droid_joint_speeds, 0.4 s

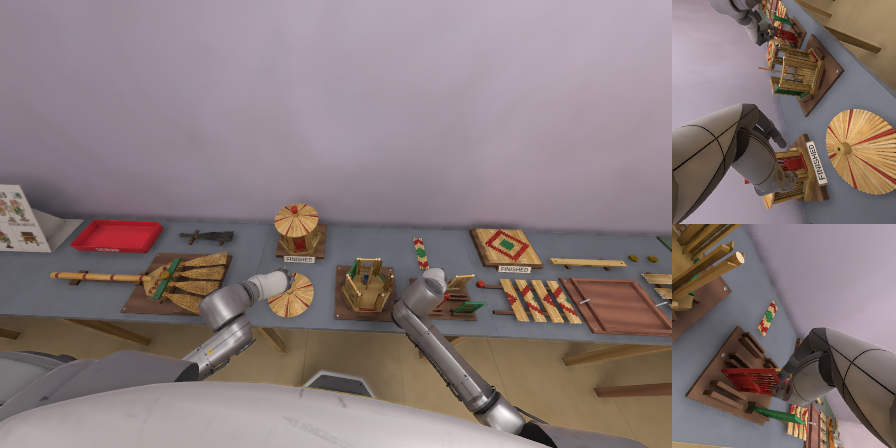R joints 0 22 -40 104 -33 -86 38, 472 -291 126, -6 -57 -82, 100 -9 0, 0, tips 16 38 135, 17 59 137, 7 47 80, -11 43 71. L joints -19 38 -34 129 -3 -40 -29, 420 240 185, 61 27 -74, -40 92 -1, 25, tips 14 -22 134, 16 -80 135, 7 -47 80, -11 -43 71. Torso joints 943. Base. Camera 128 12 856, 62 9 -78, 14 -99 0

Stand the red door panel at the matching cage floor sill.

[0.02, -0.02, 0.03, 0.18, -0.01, -0.16, -0.11, 1.00, 0.002, 0.037, -0.012, 0.005, -0.025, -0.012, 0.001, 0.000, -0.009, 0.000, -0.001, -0.009, 0.00, 0.00, 0.00, 0.00, 0.00, 0.00, 0.00, 0.76, 0.000, 0.000, 0.000, 0.000, 0.000, 0.000, 0.000, 0.000, 0.000, 0.000, 0.000, 0.000, 0.000, 0.000, 0.000, 0.000]
